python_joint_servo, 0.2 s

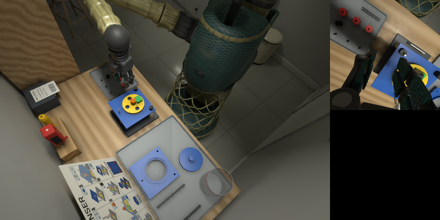R joints 125 56 80 120 116 96 -116, 575 -215 184, 0 1 -100, 0 100 1, 44. Torso joints 473. Camera 916 192 879, -42 -22 -88, -60 80 9
arm.servo_j([2.173, 0.973, 1.389, 2.103, 2.025, 1.670, -2.020])
arm.gripper.move(0.044)
torso.move(0.473)

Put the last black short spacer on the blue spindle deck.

arm.servo_j([2.177, 1.086, 1.345, 2.139, 1.973, 1.690, -2.011])
